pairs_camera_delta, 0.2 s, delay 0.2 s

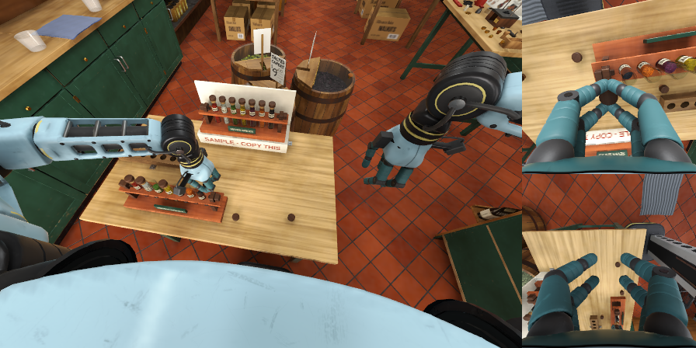R 270 -3 437, 0 51 86, -17 85 -50, 30, tips 19 -23 131, 19 23 131, -19 23 131, -19 -23 131. L -170 31 579, 1 50 86, -95 -27 17, 0, tips 19 4 130, 19 -6 130, -19 -6 131, -19 4 131. Base. Head 9 59. Camera 687, 0 -51 -86

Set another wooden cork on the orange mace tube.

R: position x=+0 y=+0 z=+0 rotation rx=+0.0 ry=+0.0 rz=+0.0 grip=-1 thumb thumb_x=+0 thumb_y=+0 thumb_z=+0 index index_x=+0 index_y=+0 index_z=+0 middle middle_x=+0 middle_y=-1 middle_z=-1 ring ring_x=+0 ring_y=+0 ring_z=-1 | L: position x=-71 y=-33 z=+6 rotation rx=-0.5 ry=-4.7 rz=-7.1 thumb thumb_x=+0 thumb_y=-19 thumb_z=-11 index index_x=+0 index_y=+29 index_z=-19 middle middle_x=+0 middle_y=+30 middle_z=-20 ring ring_x=+0 ring_y=-30 ring_z=-21 | base forward=+0 left=+0 turn_left=+0.0 | head pan=+0.1 tilt=+0.0
